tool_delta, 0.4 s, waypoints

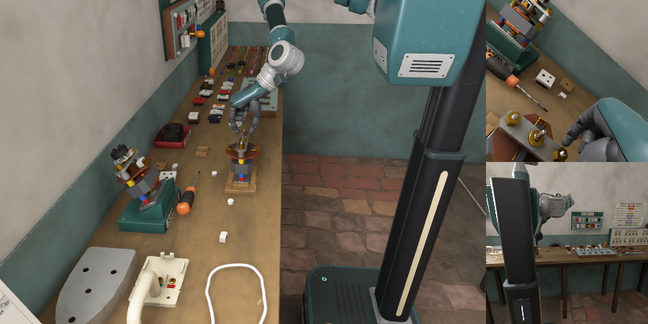R 3 440 920, -1 100 0, -100 -1 4, 12, tips 15 28 124, 15 65 125, 7 43 74, -10 40 66, -21 39 59. Base. Camera 1375, 0 51 86, 100 0 0

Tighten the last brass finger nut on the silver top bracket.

R500500500500500498493t500505500i501496500m500500500r500500500l500500499
